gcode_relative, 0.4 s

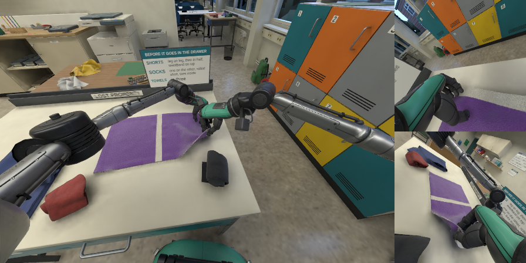R 502 13 882, 6 16 -99, 34 93 17, 0, tips 18 37 125, 21 51 126, 5 46 125, -13 46 122, -28 49 110. L 683 50 797, 1 0 -100, -77 64 -1, 41, tips 14 -17 125, 21 -73 126, 4 -73 126, -12 -73 122, -28 -75 109. Base. Head 6 36. Camera 170 9 1232, 68 8 -73, 10 -100 -2

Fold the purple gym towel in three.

T2 G91 G1 X-3.3 Y2.8 Z0.0 A0.0 B0.0 C0.0 S26.5
T2 M100 (thumb) -0.1 -3.1 -0.1
T2 M100 (index) 0.0 5.9 0.1
T2 M100 (middle) 0.1 5.8 -0.3
T2 M100 (ring) 0.0 6.3 0.0
T2 M100 (little) -0.1 6.3 0.0
